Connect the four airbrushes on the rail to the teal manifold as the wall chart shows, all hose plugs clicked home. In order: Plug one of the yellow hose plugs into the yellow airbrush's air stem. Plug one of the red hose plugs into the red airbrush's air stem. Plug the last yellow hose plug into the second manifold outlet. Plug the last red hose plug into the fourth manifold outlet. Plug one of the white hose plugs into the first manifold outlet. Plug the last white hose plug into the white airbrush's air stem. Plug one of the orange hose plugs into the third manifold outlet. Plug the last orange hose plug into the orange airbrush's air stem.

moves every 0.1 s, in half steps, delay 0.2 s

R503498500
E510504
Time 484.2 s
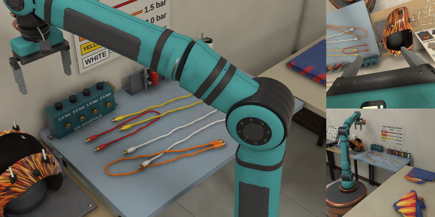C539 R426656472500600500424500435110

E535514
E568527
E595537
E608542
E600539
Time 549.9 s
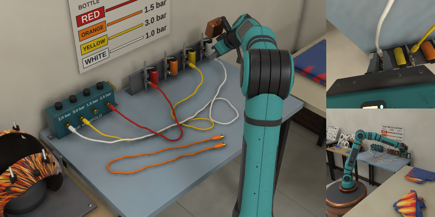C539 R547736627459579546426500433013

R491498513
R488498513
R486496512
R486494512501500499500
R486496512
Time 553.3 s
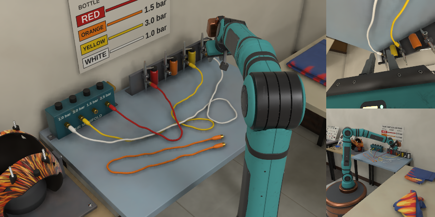C539 R545721598490580559401499485032

R495498386500564500500
R494498382500566498500
R493498371500572498500
R493496358499578498500
R495496347500584500500
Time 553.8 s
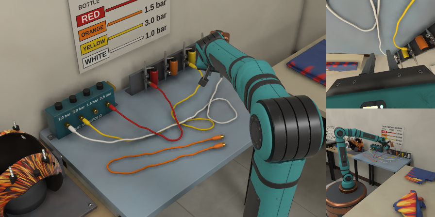C539 R544721573519580557405499532032

R494498342500588500500
R492502338498590501500
R492512340497590500500
R492538352496582499500
R493564374496570500500
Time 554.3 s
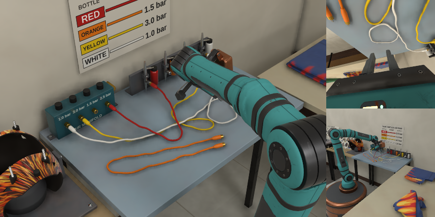C539 R542722540548580537442498581032

R495578414496548500500
R496576450496528501500
R498556477496514501500
R500530490
hold
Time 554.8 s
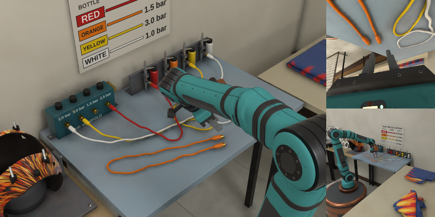C539 R541735520559580514478499598032

R500502498
hold
hold
hold
hold
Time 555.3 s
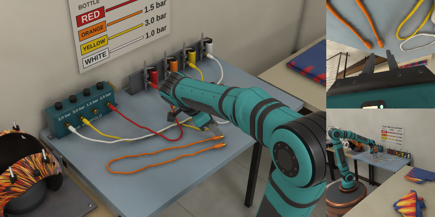C539 R541738519559580512480500598032

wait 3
R505512503500494500494
R507524506500488500500
R509536508500486498500
R509538506500486498500
R505536503
R504530501
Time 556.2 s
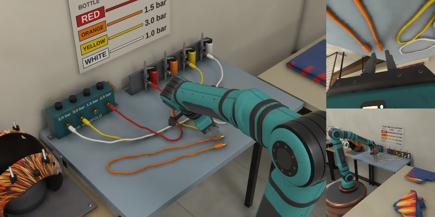C539 R542742520558580516474500597026

R502520499
hold
hold
R501498498500500500474
hold
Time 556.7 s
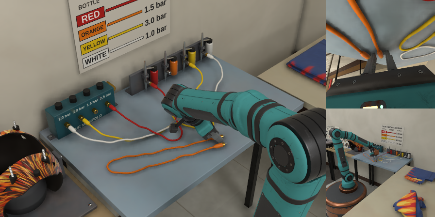C539 R543748521558579518471500596026

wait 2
R501496498
R499486498
R494472498
R492454498
R489444495
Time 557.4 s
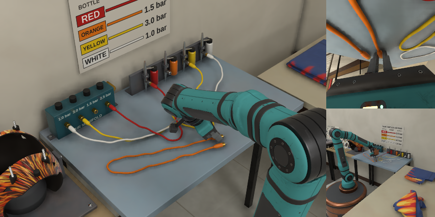C539 R542747521558579517471500596012

R491446495
R491454495
R495472496
hold
R501494498
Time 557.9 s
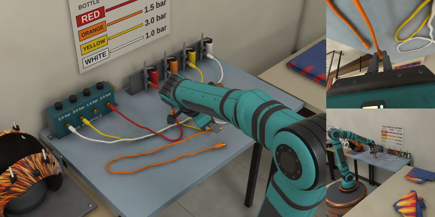C539 R540737520558579518471500596012

hold
hold
R491492503500488500500
R481484509500472500500
R465474516501452503500
R453466523501436503500
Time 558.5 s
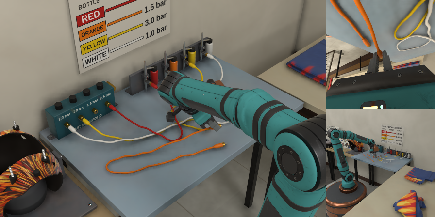C539 R540735520558579518469500595012

R441460528502422501500
R433458530502414501500
R427458530502412501500
R420460527501410501500
R411464526501410502500
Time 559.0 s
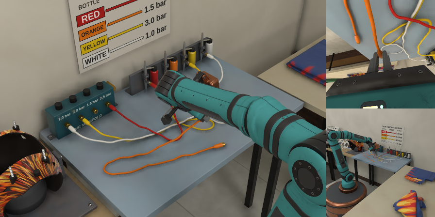C539 R529729525543580542430501571012

R402466523501410502500
R391472519502410504500
R378478514501410504500
R362486510503410504500
R350494506502412502500
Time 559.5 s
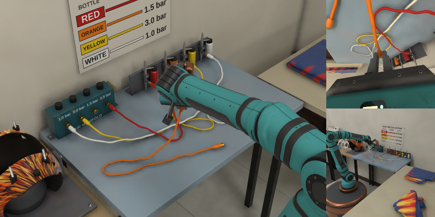C539 R510722531508580559401501513012

R343506499502418502500
R340514494499428502500
R343526488498442504500
R351538486498456504500
R367550493501470503500
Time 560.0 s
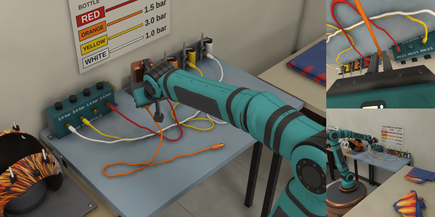C539 R478721532472580553412501453012

R385556505500480503500
R411556518500488503500
R433550527
R459534523
R480518514
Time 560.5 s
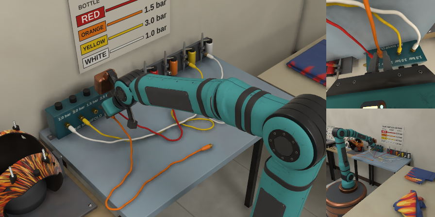C539 R451732532460580546425500434012

R493504505
R499500501
hold
hold
hold
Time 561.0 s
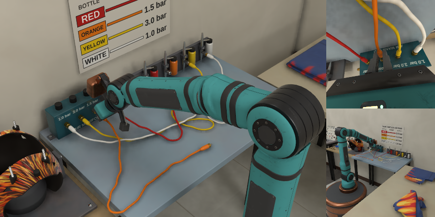C539 R445736535459579545425500433012

R496500507
R491500516
R488500519
R488498516501498499500
R488498513
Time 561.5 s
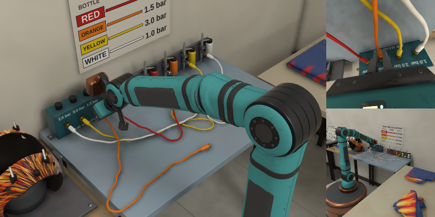C539 R444737537459579545425500433012

R488498513
R487498515
R487498515
hold
hold
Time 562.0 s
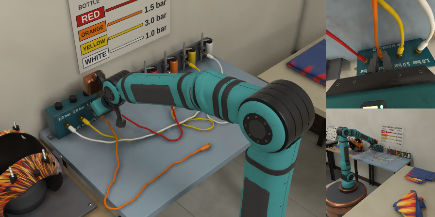C539 R442737540460580545426501433012

R499498501
R504498496
hold
R504498496
hold
hold
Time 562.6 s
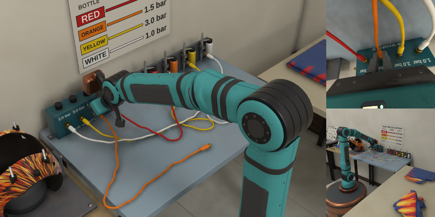C539 R442737540459579545426501433012

R504498496499500501519
hold
hold
hold
hold
hold
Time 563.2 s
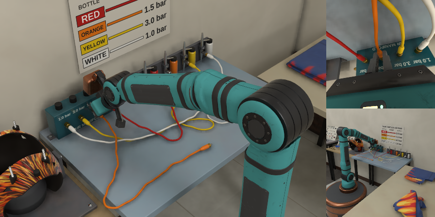C539 R442737540459579545426500433012

hold
hold
hold
R504478496
R511454491500502500500
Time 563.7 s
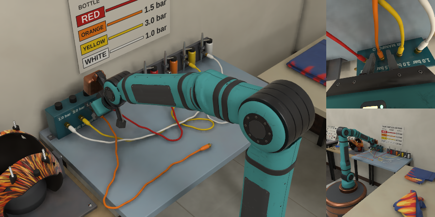C539 R442737540459579545426500433031

R530424479500510500500
R552412469500522500500
R582430460500540500500
R608460456498558499500
R630486453500572497500
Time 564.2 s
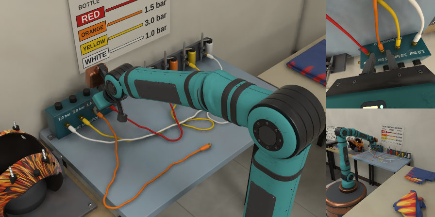C539 R446727537461579547423500437031

R643494450499582497500
R654496446501588498500
R657496446501592498500
R660498444500592498500
R658498443500592498500
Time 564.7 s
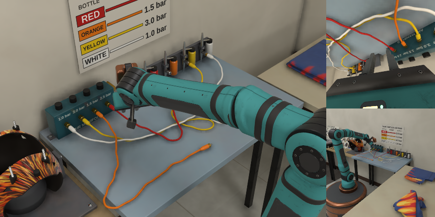C539 R473722527489580559401499483031

R659500443500592496500
R659504443499594496500
R650520445499590496500
R639544449498582497500
R607568459498562497500
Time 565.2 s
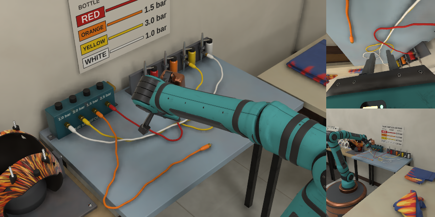C539 R507722515529580553413499549031

R570578472499540499500
R534566485498520499500
R515542494
R505518496
hold
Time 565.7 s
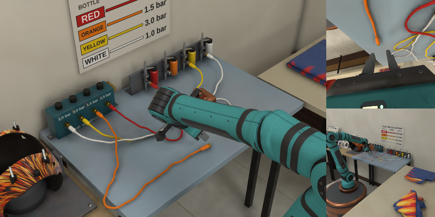C539 R528735508548580536441500580031

hold
hold
R506512502500504500500
R513524507501508498500
R516538509501508498500
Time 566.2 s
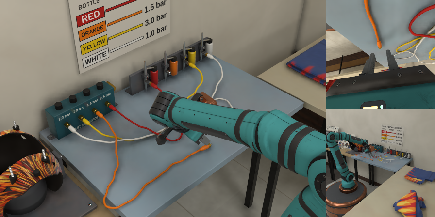C539 R528737508549580535441501581031

R516542509500508500500
R512542503
R507534500
R503522499
hold
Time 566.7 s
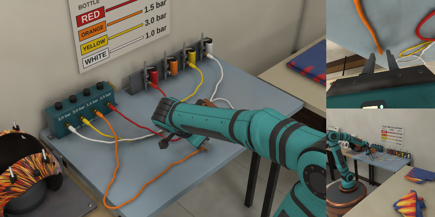C539 R531746509551580532446501584031

hold
R501498498502500501468
hold
hold
hold
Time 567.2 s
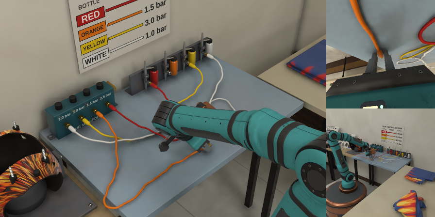C539 R531748509551580532446500584013

R501496498
R499486497
R496472495
R493456493
R491444492
R492444495
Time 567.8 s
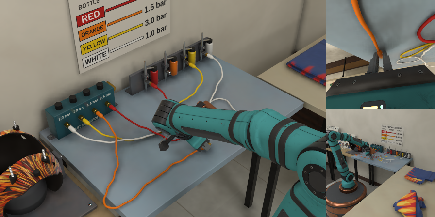C539 R531746509550580533446500584012

R494454494
R497470498
R499486497
hold
hold
